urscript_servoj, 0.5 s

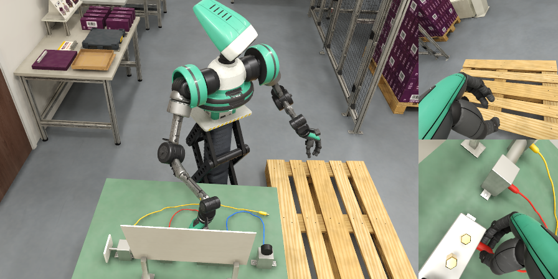R joints 25 32 -12 74 22 -101 127, 483 -401 53, 27 31 -91, -53 -74 -41, 8, tips 15 37 123, 24 61 124, 6 60 124, -10 43 56, -22 41 51. L joints 0 32 -17 126 -3 -114 118, 377 294 134, 29 -11 -95, 4 -99 12, 27, tips 15 -26 124, 23 -68 125, 6 -68 125, -10 -40 66, -22 -39 59. Torso joints 408. Base. Camera 1204 -875 1380, -63 42 -66, 53 85 3
servoj([0.4421, 0.5528, -0.2109, 1.2990, 0.3876, -1.7700, 2.2088]) # right
rq_move(233) # right
set_thumb([0.015, 0.037, 0.123]) # right
set_index([0.024, 0.061, 0.124]) # right
set_middle([0.006, 0.060, 0.124]) # right
set_ring([-0.010, 0.043, 0.056]) # right
set_little([-0.022, 0.041, 0.051]) # right
servoj([0.0022, 0.5624, -0.2975, 2.1995, -0.0574, -1.9887, 2.0585]) # left
rq_move(184) # left
set_thumb([0.015, -0.026, 0.124]) # left
set_index([0.023, -0.068, 0.125]) # left
set_middle([0.006, -0.068, 0.125]) # left
set_ring([-0.010, -0.040, 0.066]) # left
set_little([-0.022, -0.039, 0.059]) # left
set_torso([0.408])
set_base([0.000, 0.000, 0.0000])

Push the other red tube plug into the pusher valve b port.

servoj([0.4762, 0.5484, -0.2170, 1.2469, 0.3808, -1.7500, 2.1910]) # right
rq_move(255) # right
set_thumb([0.021, 0.062, 0.113]) # right
set_index([0.022, 0.049, 0.120]) # right
set_middle([0.005, 0.048, 0.118]) # right
set_little([-0.021, 0.040, 0.052]) # right
servoj([0.0097, 0.5593, -0.3025, 2.1928, -0.0591, -1.9906, 2.0575]) # left
set_thumb([0.016, -0.026, 0.124]) # left
set_middle([0.006, -0.067, 0.125]) # left
set_little([-0.021, -0.040, 0.059]) # left
